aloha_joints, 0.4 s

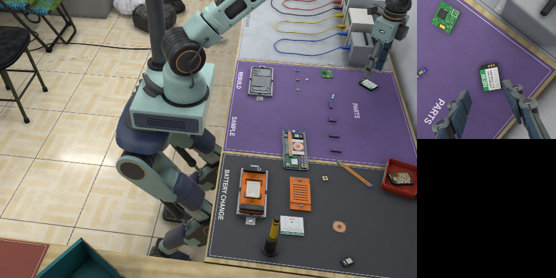R joints -28 49 -16 61 12 73 52, 623 209 80, -1 -1 -100, 63 78 -2, 54. Torso joints 249. Base. Camera 246 -943 856, -11 69 -72, 99 15 0
[-0.484, 0.848, -0.279, 1.057, 0.207, 1.273, 0.911, 0.39, 0.249, 0.000, 0.000, 0.000]

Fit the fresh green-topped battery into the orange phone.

[-0.498, 0.894, -0.284, 1.058, 0.225, 1.231, 0.993, 0.39, 0.249, 0.000, 0.000, 0.000]
